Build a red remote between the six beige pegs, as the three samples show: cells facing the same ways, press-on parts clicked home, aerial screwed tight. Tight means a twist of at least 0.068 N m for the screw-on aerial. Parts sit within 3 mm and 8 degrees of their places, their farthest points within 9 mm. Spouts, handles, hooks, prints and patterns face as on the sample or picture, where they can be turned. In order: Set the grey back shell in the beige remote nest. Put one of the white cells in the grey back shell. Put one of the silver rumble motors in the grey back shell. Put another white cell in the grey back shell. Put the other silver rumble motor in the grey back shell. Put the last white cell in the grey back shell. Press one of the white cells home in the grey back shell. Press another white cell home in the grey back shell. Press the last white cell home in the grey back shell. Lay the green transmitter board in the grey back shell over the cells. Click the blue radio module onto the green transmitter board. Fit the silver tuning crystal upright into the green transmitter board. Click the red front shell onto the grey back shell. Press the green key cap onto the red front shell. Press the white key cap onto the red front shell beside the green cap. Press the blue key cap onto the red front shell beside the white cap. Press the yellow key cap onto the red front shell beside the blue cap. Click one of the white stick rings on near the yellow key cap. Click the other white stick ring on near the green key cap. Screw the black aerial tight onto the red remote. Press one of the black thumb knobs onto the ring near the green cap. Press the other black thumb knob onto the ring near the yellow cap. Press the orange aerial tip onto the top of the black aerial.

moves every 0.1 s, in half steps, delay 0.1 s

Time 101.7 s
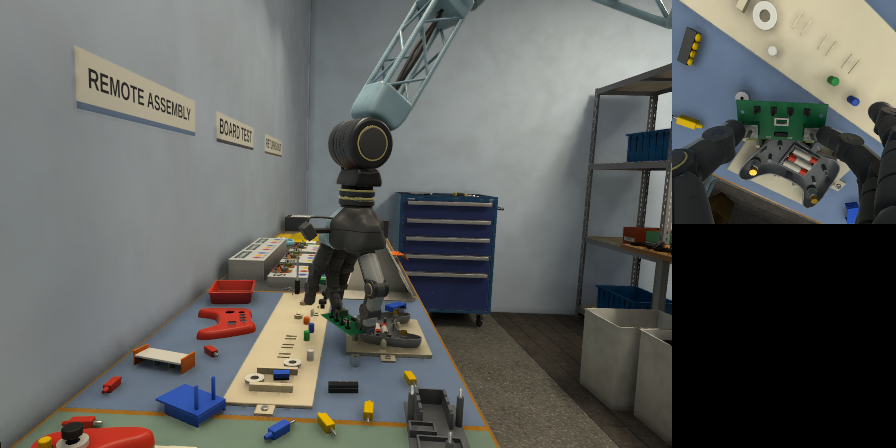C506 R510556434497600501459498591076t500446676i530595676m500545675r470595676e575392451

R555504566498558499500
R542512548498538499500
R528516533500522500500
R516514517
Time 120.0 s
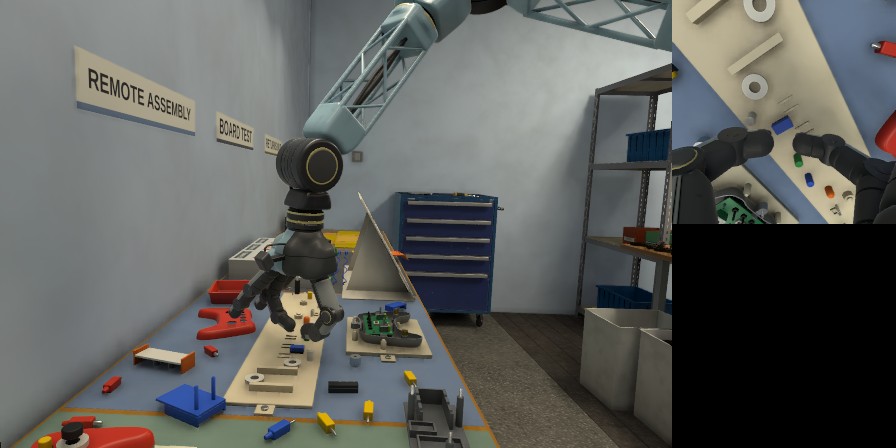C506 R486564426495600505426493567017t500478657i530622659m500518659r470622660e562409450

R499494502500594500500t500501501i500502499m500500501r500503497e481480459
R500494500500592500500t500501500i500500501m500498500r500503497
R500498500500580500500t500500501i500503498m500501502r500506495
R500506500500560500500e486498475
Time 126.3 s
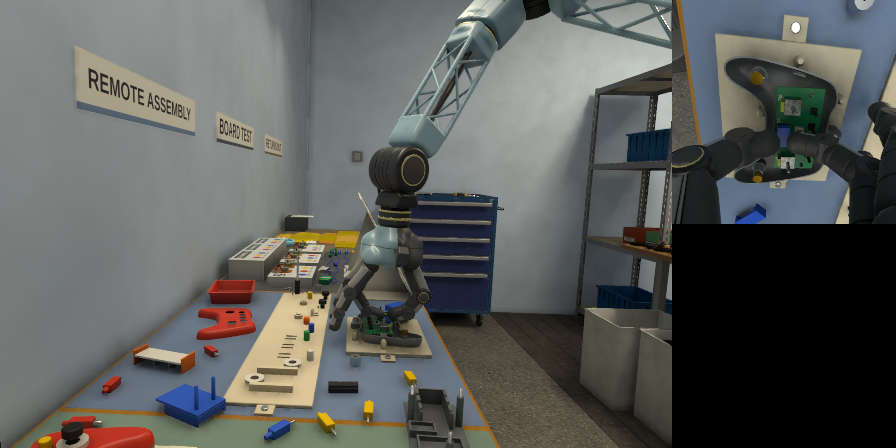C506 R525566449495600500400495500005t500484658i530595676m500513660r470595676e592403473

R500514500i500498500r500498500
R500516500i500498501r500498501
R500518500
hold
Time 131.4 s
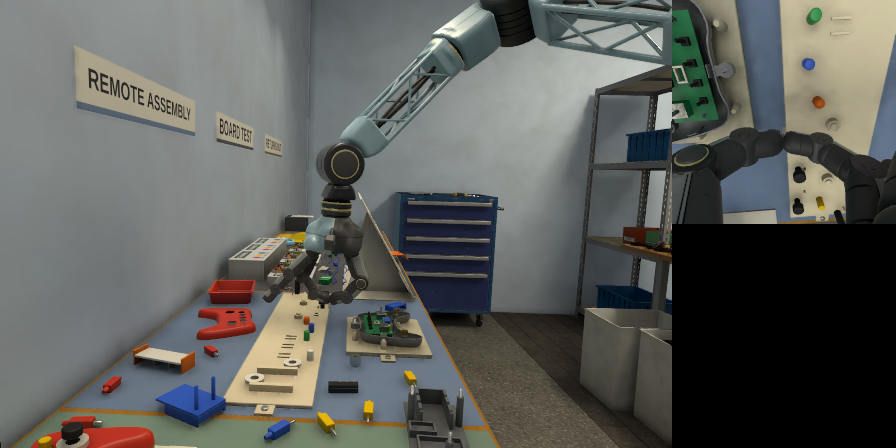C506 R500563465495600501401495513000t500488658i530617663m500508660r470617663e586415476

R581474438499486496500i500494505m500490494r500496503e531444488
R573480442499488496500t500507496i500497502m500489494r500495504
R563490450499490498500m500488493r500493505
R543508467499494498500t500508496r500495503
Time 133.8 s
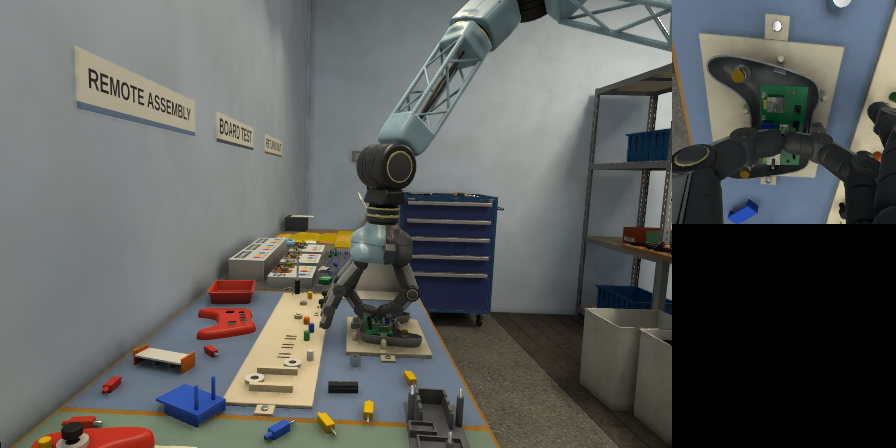C506 R521564449497600500400497501000t500488659i530595676m500508660r470595676e590405473

R500498500
R499496502
R499494502
hold
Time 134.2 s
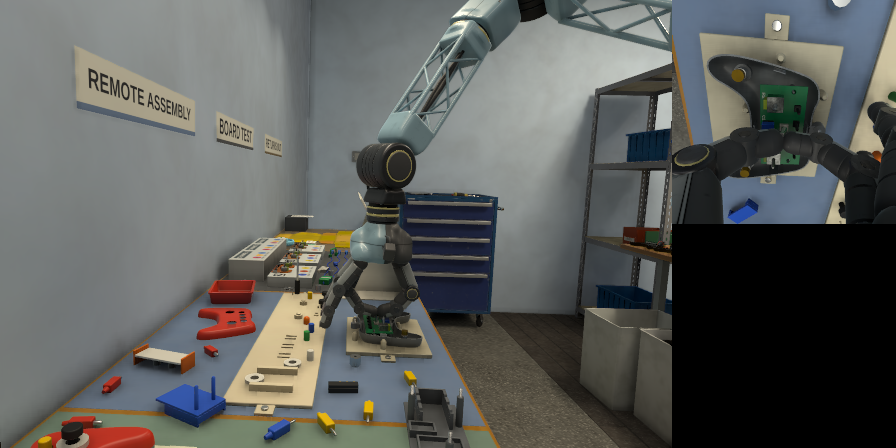C506 R521564449497600500400497501000t500488659i530595676m500508660r470595676e591404473

hold
hold
R501502498
R501504498500502500500
R501506498
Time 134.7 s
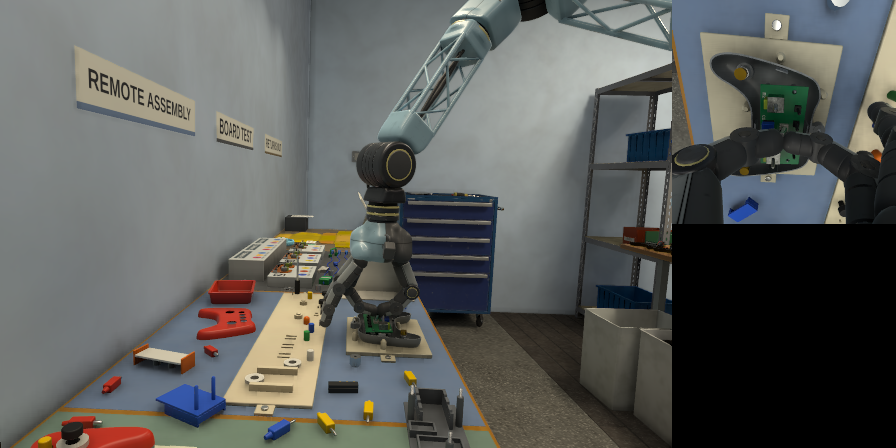C506 R521564449497600500400497501000t500488659i530595676m500508660r470595676e591404473

R500506500
R500504500
R500506500m500486492
hold
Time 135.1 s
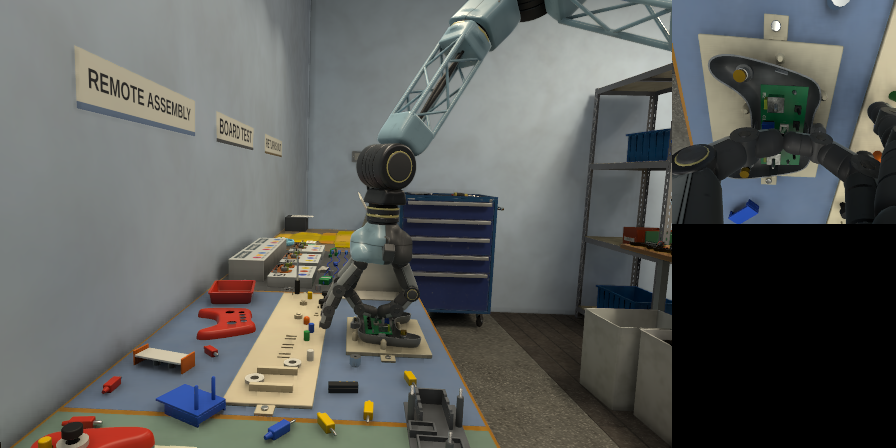C506 R521564449497600500400497502000t500488659i530595676m500508660r470595676e590404473

R500506500
hold
hold
R500508500
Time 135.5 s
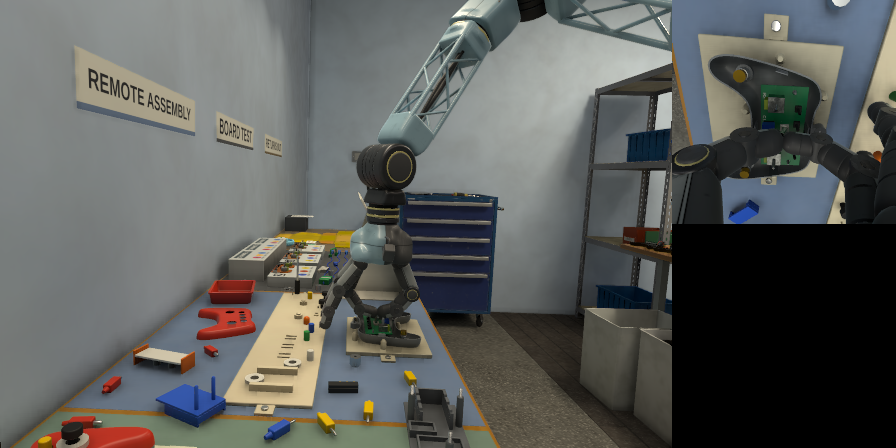C506 R521564449497600501400497502000t500488659i530595676m500508660r470595676e590404472

R500510500
R500510500
hold
hold
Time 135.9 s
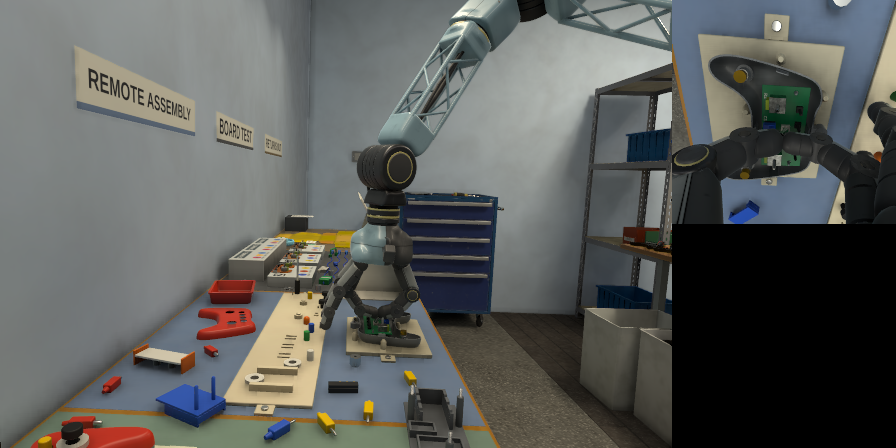C506 R521565449497600501400497502000t500487659i530595676m500508659r470595676e590404472

R498504499
R498500499t500508495m500490495
Rt500503498m500496498
R499500502t500499500m500501500
hold
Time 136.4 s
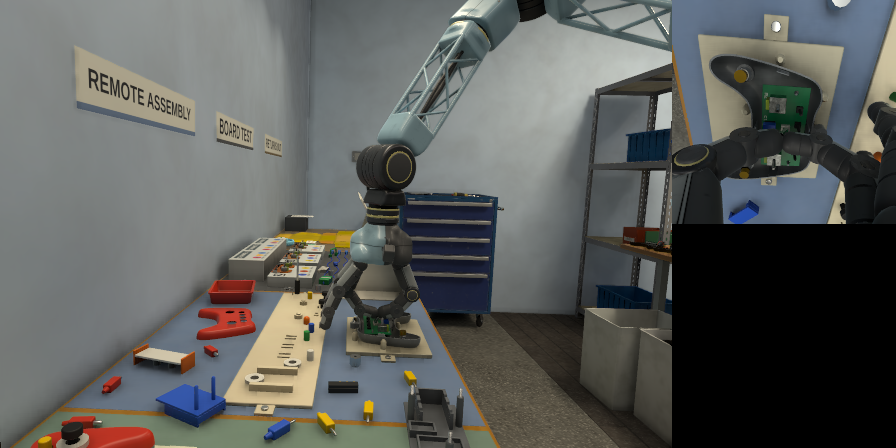C506 R521565449497600500400497502000t500487659i530595676m500508659r470595676e590404472

Rt500498500i500506497m500503500r500505497
Rt500496500i500514493m500505500r500514492
Rt500494499i500518490m500507500r500516491
Ri500519488r500516490
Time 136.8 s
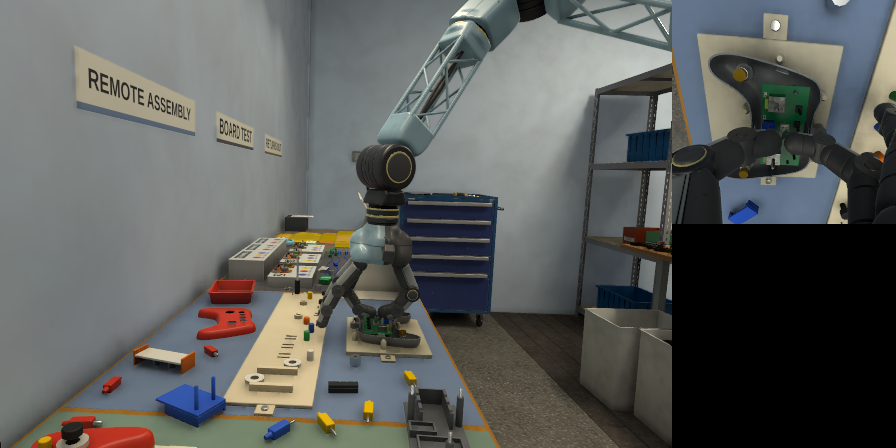C506 R521565449497600500400497502003t500485659i530603672m500511660r470603672e590404472

Ri500515490r500513491
Rt500499500i500511491r500512491
Ri500507494m500501500r500509493
Rr500507495
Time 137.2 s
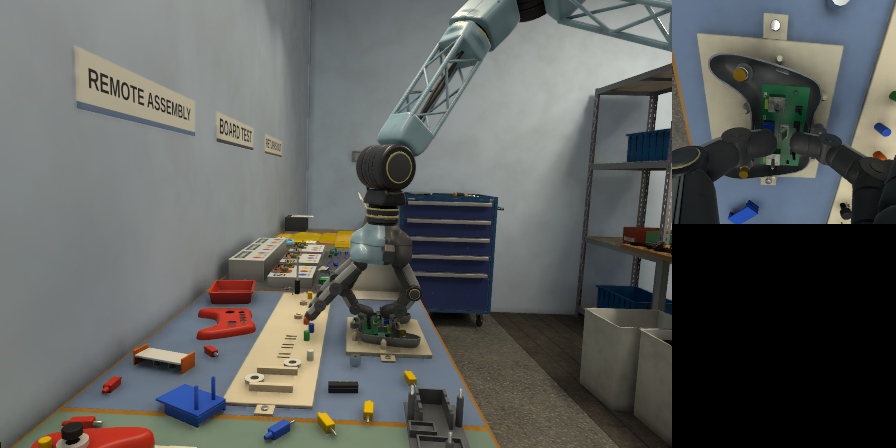C506 R521565449497600500400497502011t500481658i530621660m500516660r470621660e590404472

R501498498i500503498
R501496498
R502492499499500498500t500502500i500501499m500499500
R502494501t500505500m500495500
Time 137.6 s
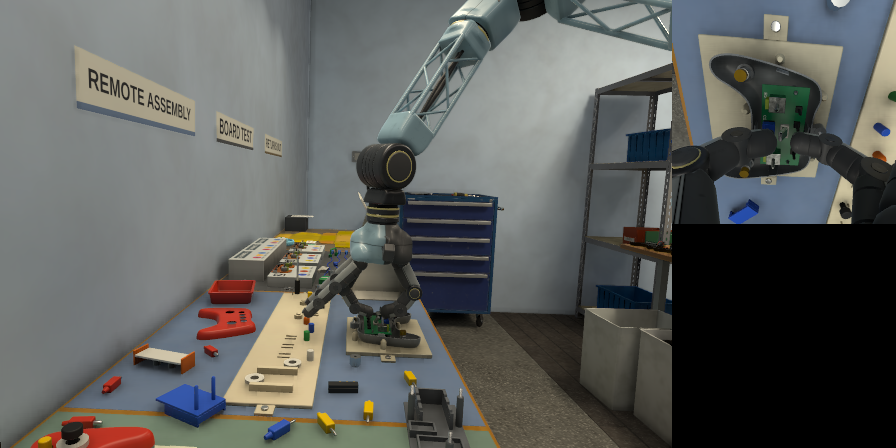C506 R521564449498600500400498502011t500481658i530625657m500516660r470625657e590404472

R500496500t500505500
R500498500t500505500m500495500
Rt500504500m500495500
R500500500t500504500m500495500
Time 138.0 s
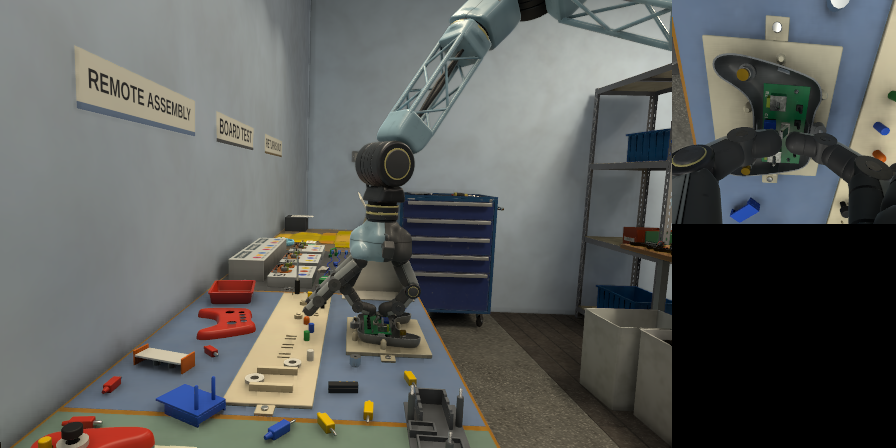C506 R521563449498600500400498502002t500486658i530625657m500511660r470624657e591404473

Rt500504500
R501504498t500500499m500499499
R500506500t500502498i500496504m500497498r500498502
R500508500i500493506m500496498r500496504
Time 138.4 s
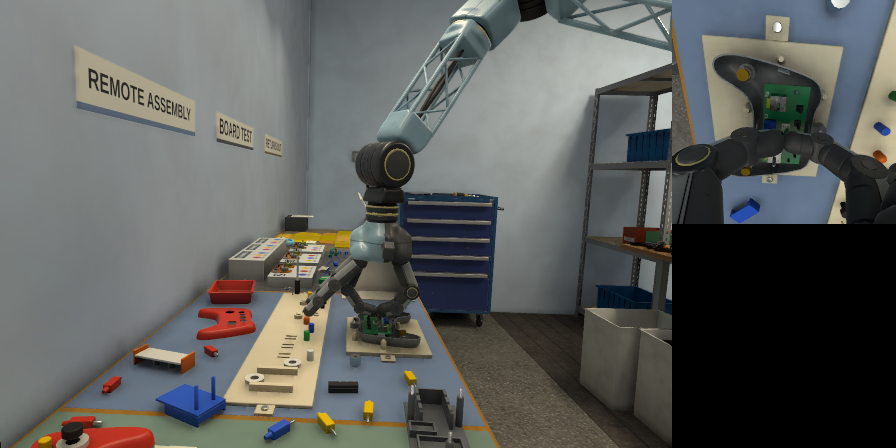C506 R521564449498600500400498502000t500488658i530625657m500509660r470624657e591404473

R500508500t500502499i500493506r500494505
R500508500t500503499m500495498
R500510500i500495504
R498512501r500497502e498510506
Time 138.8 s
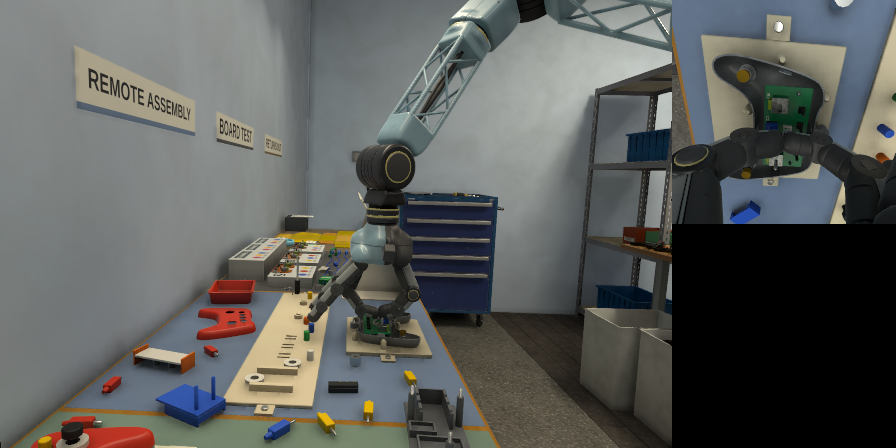C506 R521565449498600500400498502000t500488657i530618663m500508659r470618662e590405473

R498512501r500497502e498512506
R496510501r500497502e497510503
Rr500497502e494508500
Rr500498501
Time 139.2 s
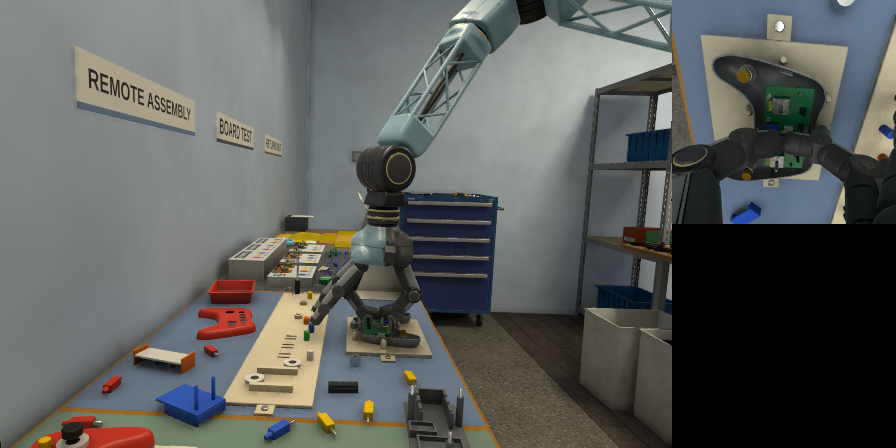C506 R522565449498600500400498502000t500487657i530614665m500507659r470615665e590405473

hold
Rt500503500m500497499
R496506501t500501500m500499500r500501500
R496500501t500499500m500501500
R496496501
R498492501t500499500m500501500
R500488500t500499500m500501500
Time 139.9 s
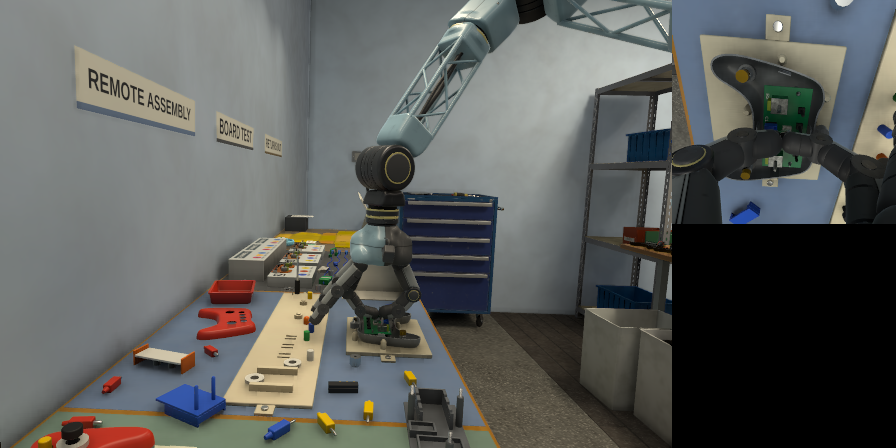C506 R521565449498600500400498502000t500486657i530614665m500508659r470615665e590405473

R500482500t500497500i500503497m500505500r500503497
R500476500t500495500i500507495m500508500r500507495
R501474498i500508493m500507501r500508493e515486500
R502482499t500498501i500507494r500507494
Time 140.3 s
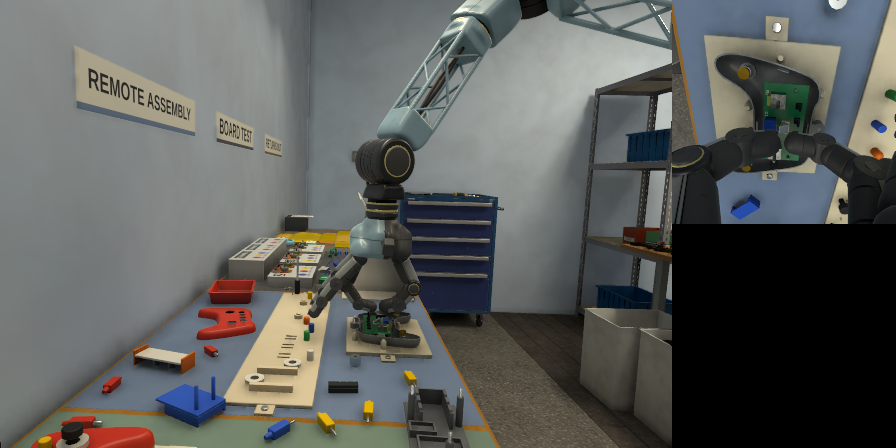C506 R521561449498600500400498502007t500483657i530618662m500513659r470618662e592402472

hold
Ri500503498r500503498
hold
Rt500499500m500501500
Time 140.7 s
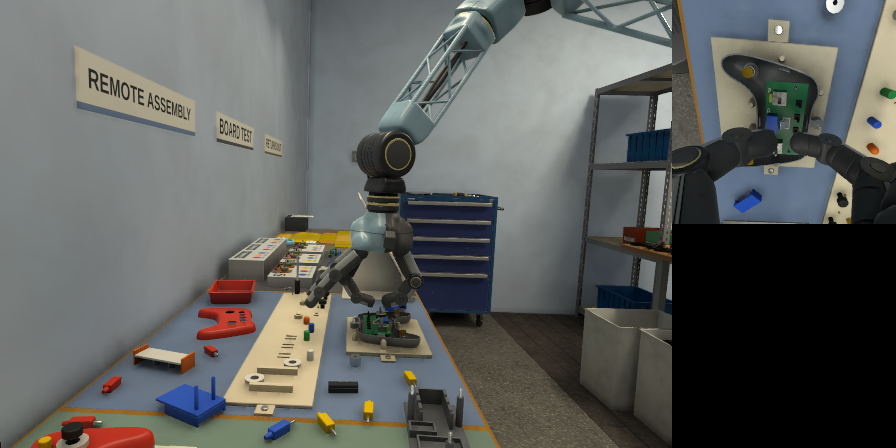C506 R521559449498600500400498502011t500481658i530624658m500516660r470624658e593401472

R496506501t500496500m500505500
R494514500501502498500t500492500m500508500
R492520500501504498500
R492520500501504498500m500505500
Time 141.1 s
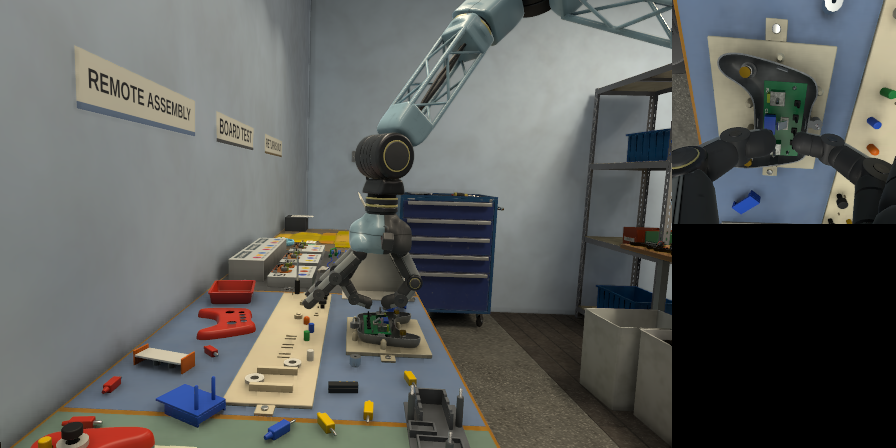C506 R520561449499600500400499503020t500477658i530624657m500521660r470624657e591403472

R494518500501504498500
R496516501
R498512499
R500508500
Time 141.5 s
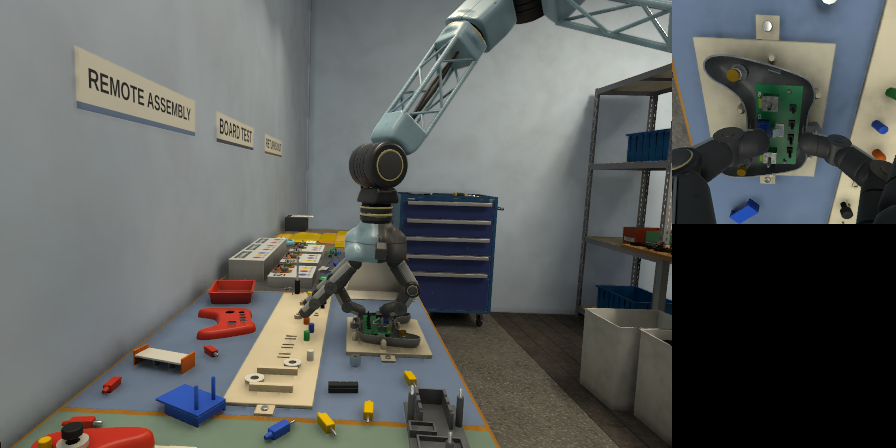C506 R519565449500600500400500505027t500474658i530624657m500525660r470624657e588406472

R500506500
R500504500
Rt500499501
hold
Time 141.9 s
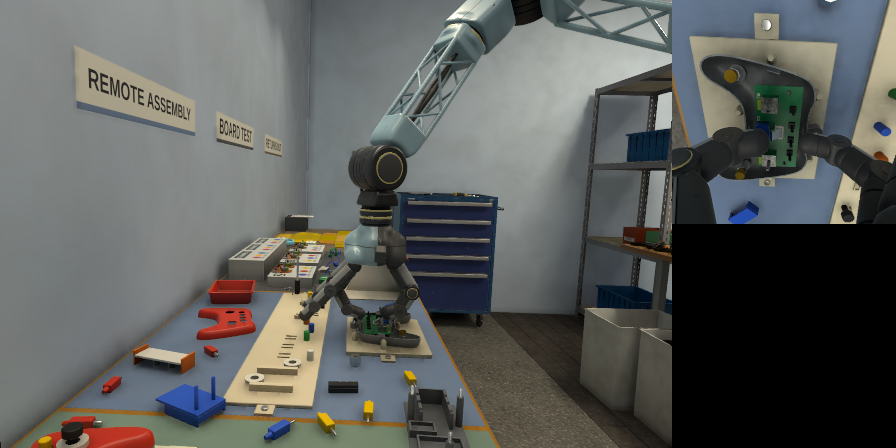C506 R519565449500600500400500505027t500474657i530624657m500525660r470624657e588406472

hold
R500502500
R498500499
hold
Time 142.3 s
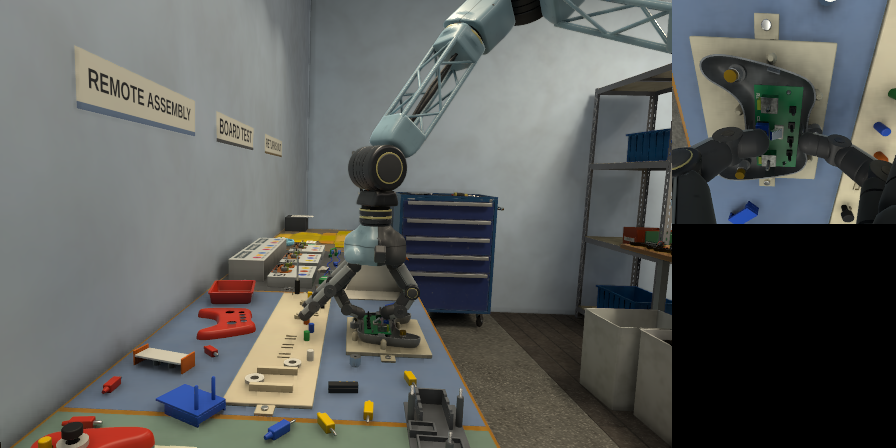C506 R519565449500600500400500505028t500473657i530624657m500525660r470624657e588406472

R496500499
R494502500t500499501e501504504
R494502500e502508507
R496502501t500500501e501506504
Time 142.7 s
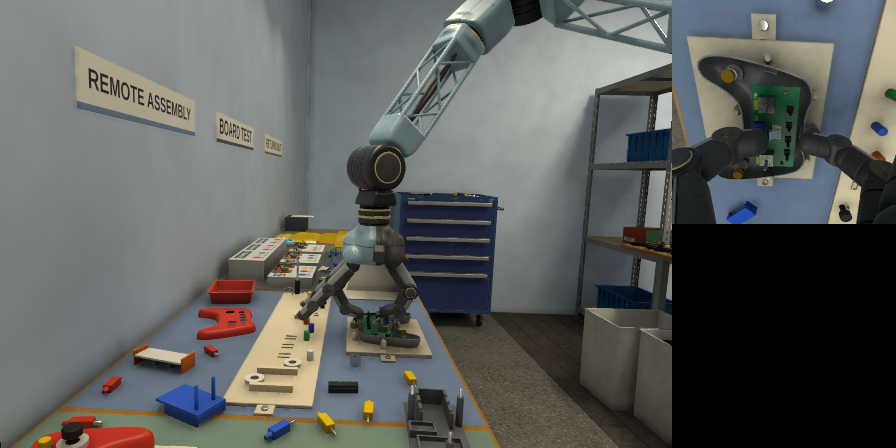C506 R518565449500600500400500505029t500472658i530624657m500525660r470624657e588407473

R496502501
hold
R496502499
hold
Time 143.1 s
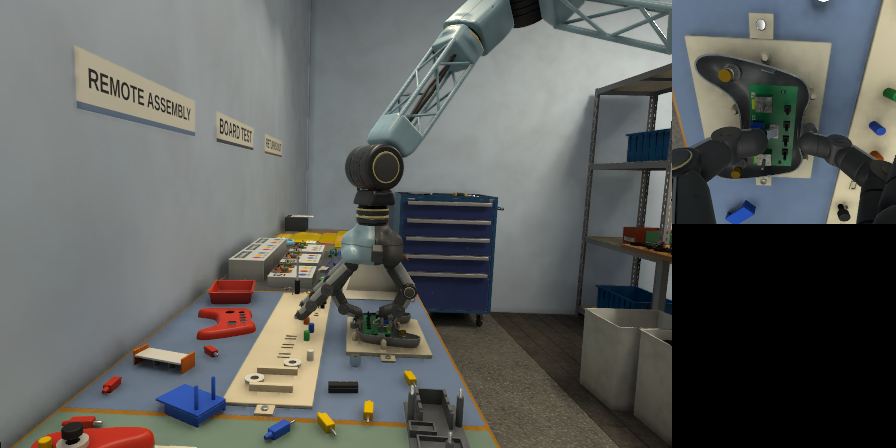C506 R518565450500600500400500505029t500472658i530624657m500525660r470624657e588407473

Rt500502500
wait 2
R496502499
Rt500503500
R494500500
hold
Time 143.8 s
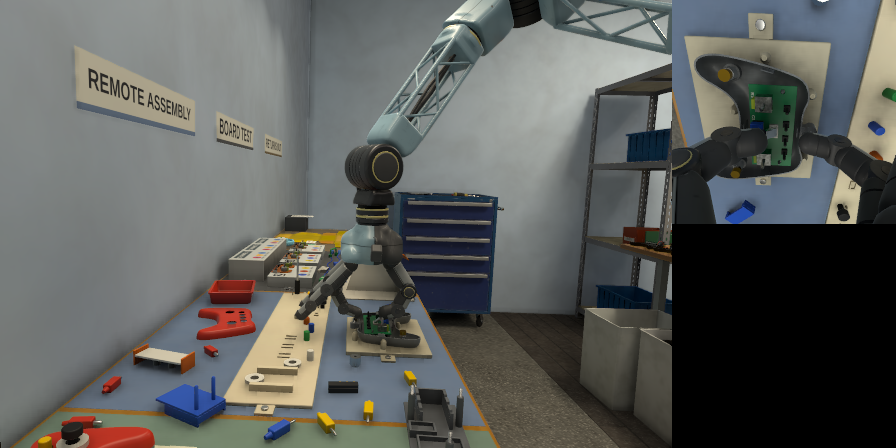C506 R518565450501600500400501505029t500472659i530624657m500525660r470624657e588407473

R492500500t500504499
Rt500505498
hold
Rt500506497
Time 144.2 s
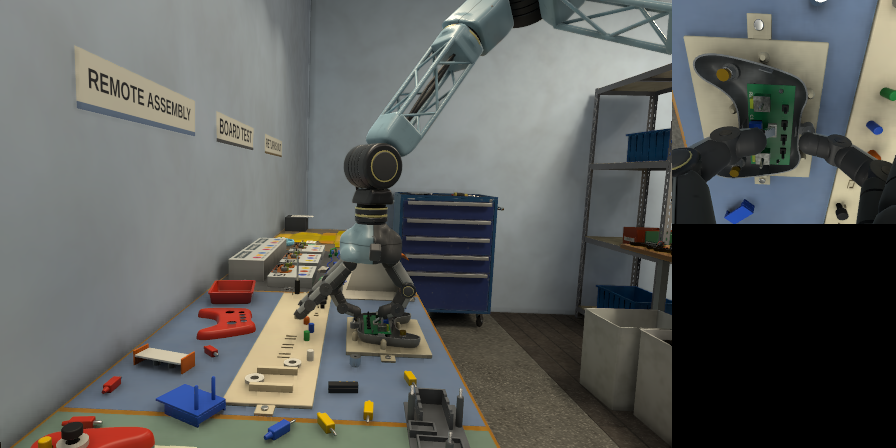C506 R517565450501600500400501505030t500471659i530624657m500525660r470624657e588407473

Rt500507497
hold
Rt500507497
Rt500507497
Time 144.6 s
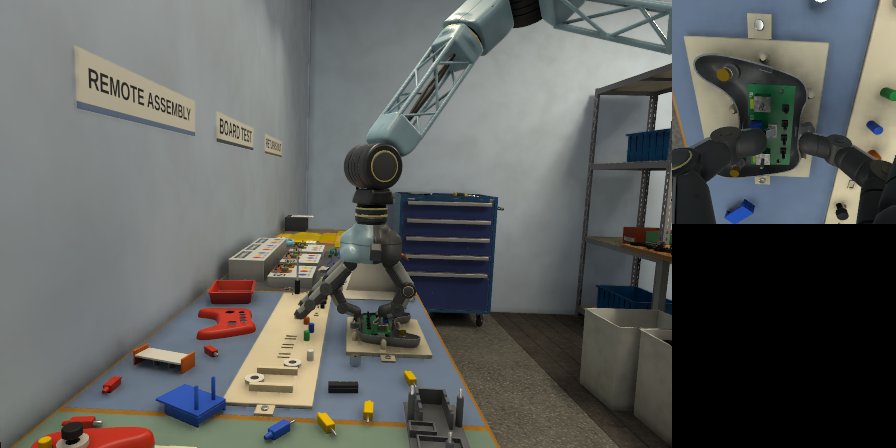C506 R517564450501600500400501505029t500472658i530624657m500525660r470624657e588407473

Rt500507497
R494502500t500507498
R496502499t500504500
R498500499t500501501
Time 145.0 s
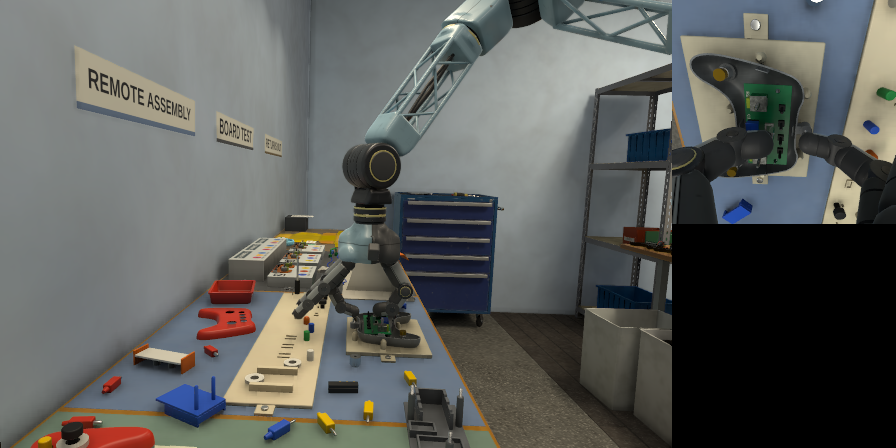C506 R516564450500600500400500505022t500479655i530624657m500525660r470624657e588407473

R500498500t500498502
Rt500497502
R500500500t500496502
Rt500495502
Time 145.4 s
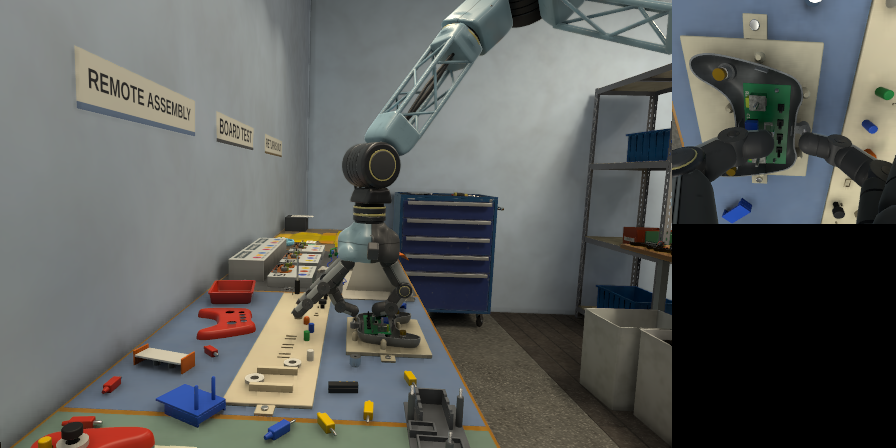C506 R516564450500600500400500505023t500478656i530624657m500525660r470624657e588407473

Rt500495503
Rt500495503
Rt500495503
hold
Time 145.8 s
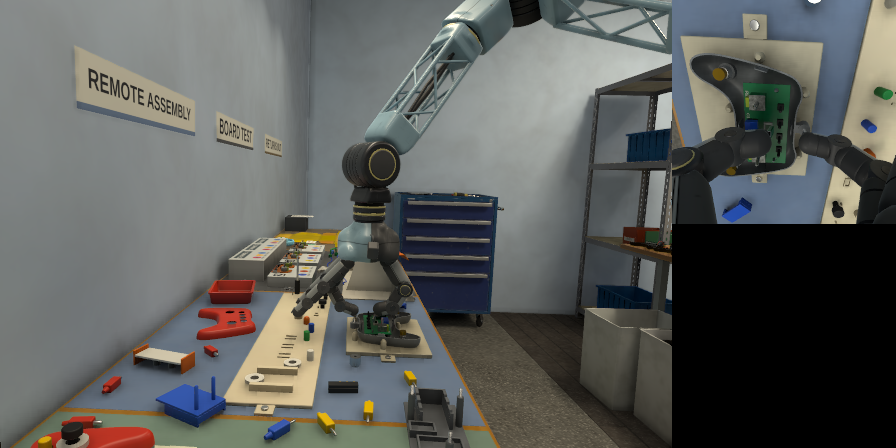C506 R516564450500600500400500505026t500475657i530624657m500525660r470624657e588407473

R500502500t500495503
hold
hold
hold
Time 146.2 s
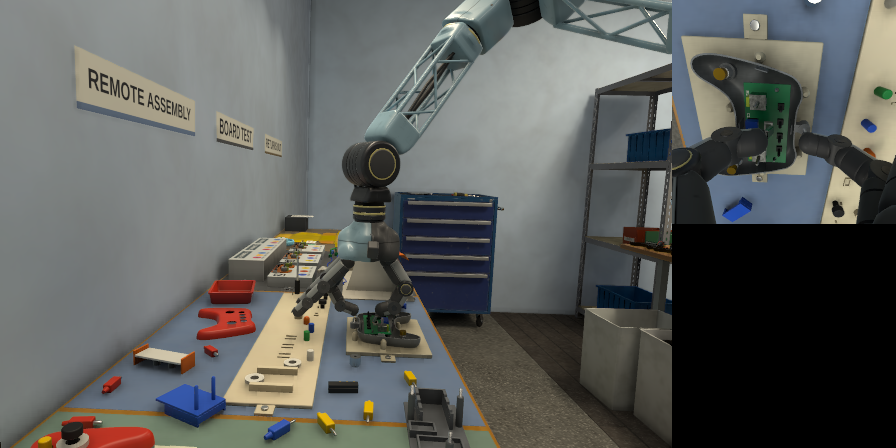C506 R516564450500600500400500505030t500471659i530624657m500525660r470624657e588407473

R498502499t500499501
R496500499t500500501
Rt500501500
hold
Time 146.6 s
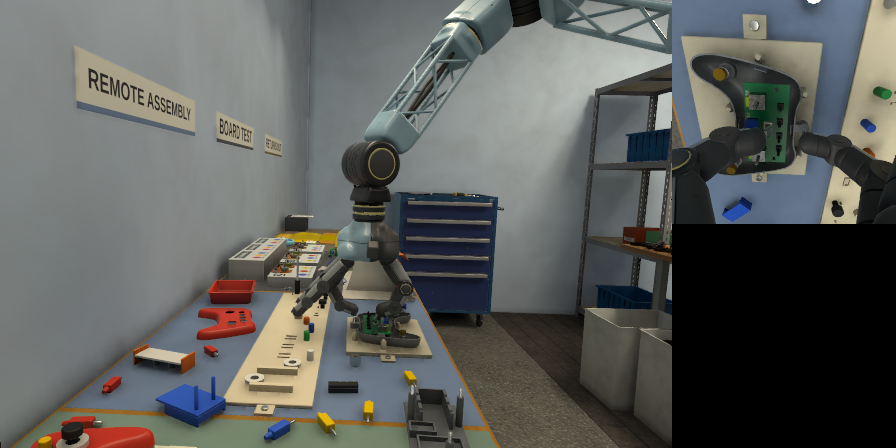C506 R516563450500600500400500505031t500470659i530624657m500525660r470624657e588407472

R498502499t500503499
Rt500503499
Rt500503499
Rt500503499
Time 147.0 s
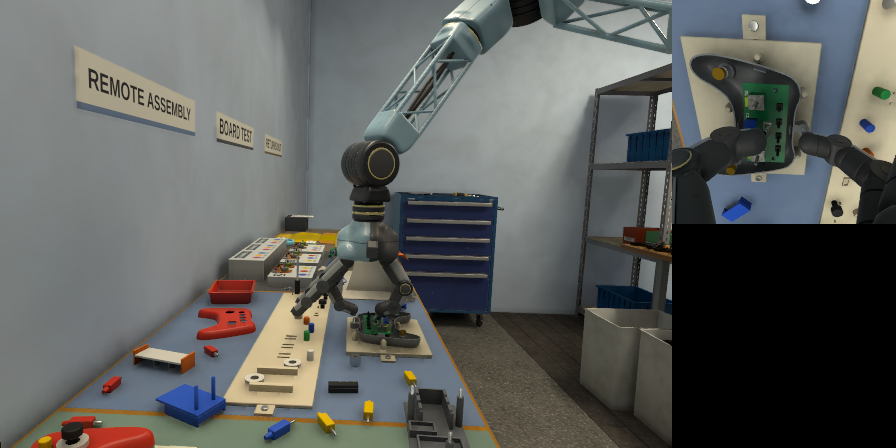C506 R516563450500600500400500505030t500471658i530624657m500525660r470624657e588407472

R498502501t500503500
R496502501t500503500
hold
R498500499
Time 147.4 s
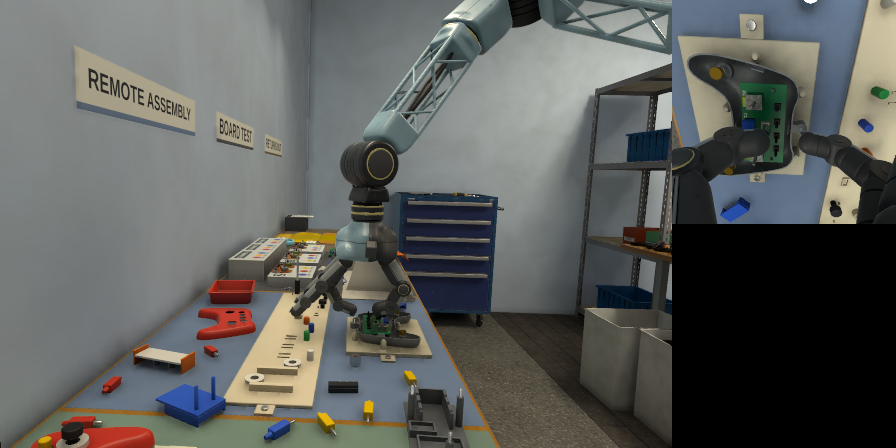C506 R515564450500600500400500505026t500475658i530624657m500525660r470624657e587407472

hold
Rt500499500
hold
Rt500498500
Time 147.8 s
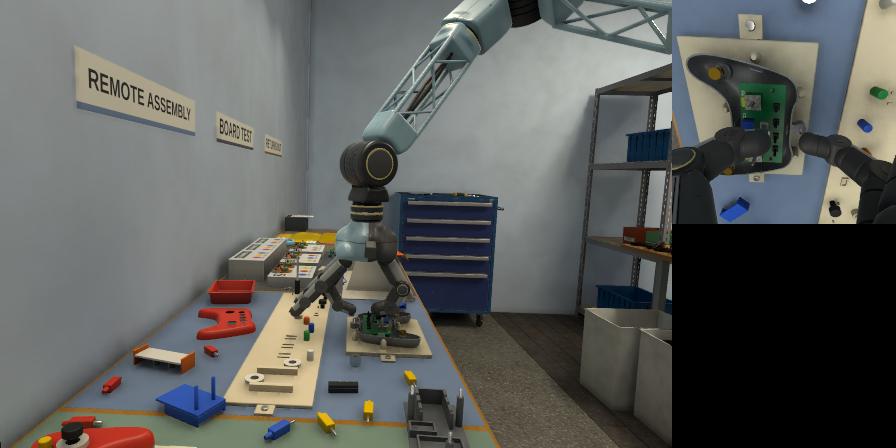C506 R515563450500600500400500505026t500475658i530624657m500525660r470624657e587407472

hold
Rt500498500
hold
R500498500
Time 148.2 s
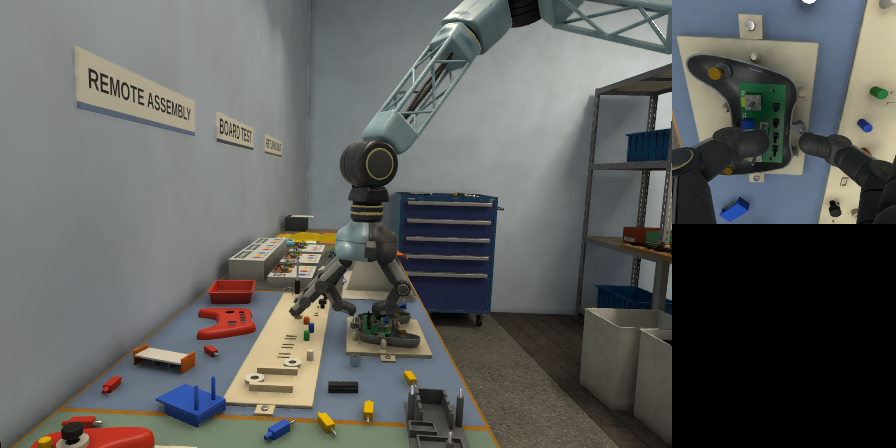C506 R515563450500600500400500505028t500473658i530624657m500525660r470624657e587407472

R500496500
R500494500
R502494501t500501500m500499500
R504492499t500505500m500495500
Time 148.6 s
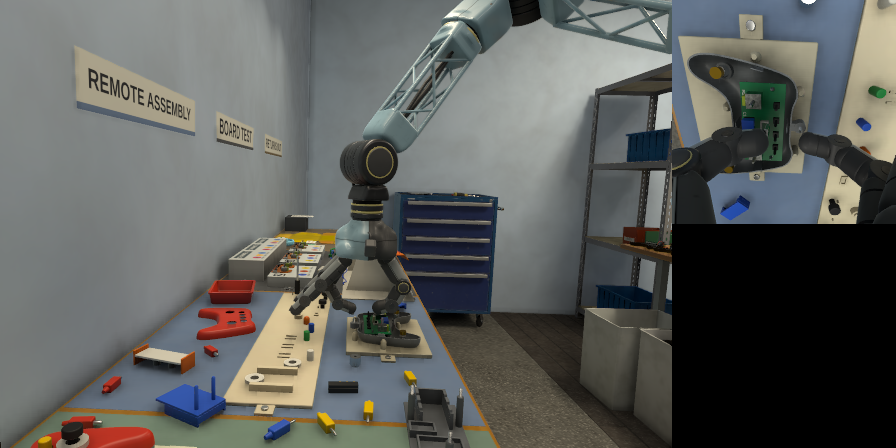C506 R515563450500600500400500505028t500473658i530624657m500525660r470624657e588407472

R506490500
R511490499m500495500
R515494498t500503500m500495500
R515498498t500503500
